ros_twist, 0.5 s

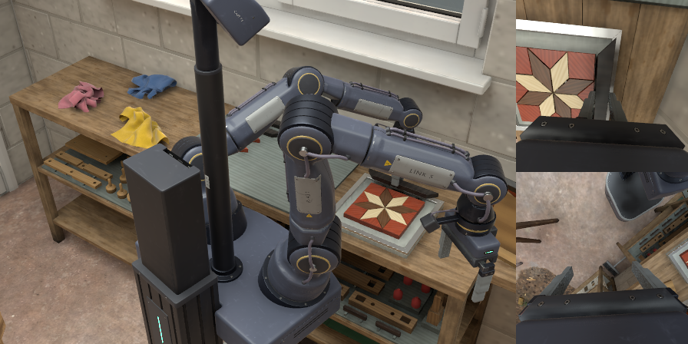R 180 -473 301, -1 0 -100, 44 90 0, 110. L 605 -37 64, 0 0 -100, 98 21 0, 25. Base. Camera -656 -836 1174, 53 60 -60, 73 -68 -3

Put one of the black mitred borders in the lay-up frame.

right_twist: {linear: {x: 0.000, y: 0.000, z: 0.000}, angular: {x: 0.00, y: 0.00, z: 0.00}}
right_gripper: {position: 0.110}
left_twist: {linear: {x: -0.001, y: -0.003, z: -0.013}, angular: {x: 0.00, y: 0.00, z: 0.00}}
left_gripper: {position: 0.017}
cmd_vel: {linear: {x: 0.000, y: 0.000}, angular: {z: 0.000}}
